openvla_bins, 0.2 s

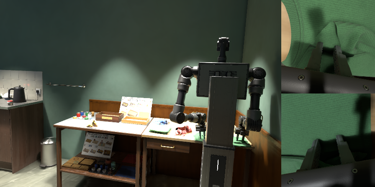R 904 436 1778, -5 96 26, 97 12 -23, 33. L 583 415 1835, 12 97 22, 96 -6 -28, 22. Base. Camera 1423, 3 -99 -12

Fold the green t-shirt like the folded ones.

126 129 121 127 127 130 76 126 128 121 128 128 127 52 128 128 128
